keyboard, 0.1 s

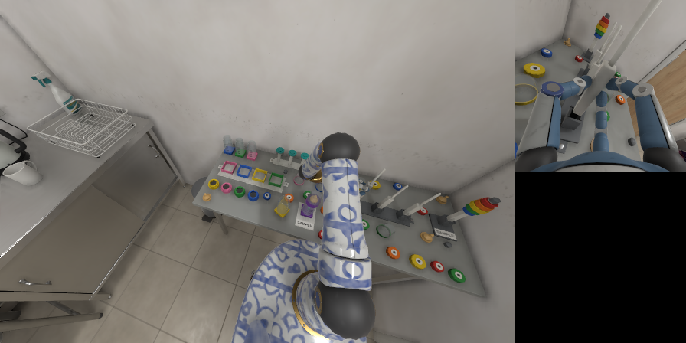R 458 641 377, 95 10 -30, -30 0 -95, 20, tips 0 -23 147, 14 10 145, -11 9 146. Base. Camera 1593, 0 80 59, 100 0 0

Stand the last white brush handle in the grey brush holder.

> a1 f2 l1 x15
